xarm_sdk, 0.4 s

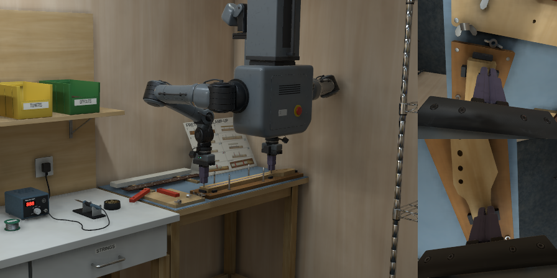R 339 -429 967, 0 0 -100, -100 0 0, 4. L 363 15 968, 0 0 -100, 100 0 0, 4. Base. Camera -1530 1867 1588, 70 -70 -16, -70 -71 1
right.set_servo_cartesian([339.5, -429.0, 967.2, 179.9, 0.0, -89.9])
right.set_gripper_position(34)
left.set_servo_cartesian([363.3, 15.2, 968.1, -179.8, 0.1, 89.9])
left.set_gripper_position(34)
base.move(0.0, 0.0, 0.0)

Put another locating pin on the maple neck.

right.set_servo_cartesian([338.9, -429.3, 958.4, 179.8, 0.0, -89.9])
right.set_gripper_position(0)
left.set_servo_cartesian([363.1, 15.5, 958.8, -180.0, 0.2, 89.9])
left.set_gripper_position(0)
base.move(-0.1, -0.1, 0.0)
